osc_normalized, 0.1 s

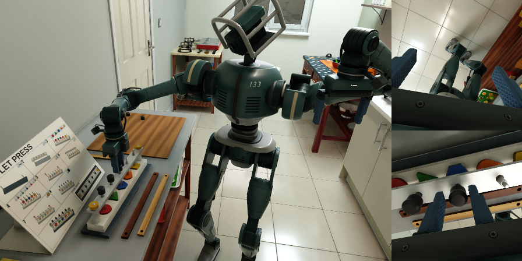R 493 -322 140, 0 0 -100, -97 -26 0, 34. L 336 351 424, 0 0 -100, 50 -86 0, 110. Base. Camera 1129 290 740, -80 -38 -47, -44 90 3

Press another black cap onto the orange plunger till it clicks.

[-0.004, -0.001, 0.031, 0.000, 0.000, 0.000, 0.37, 0.000, 0.000, 0.000, 0.000, 0.000, 0.000, -1.00, 0.000, 0.000, 0.000]
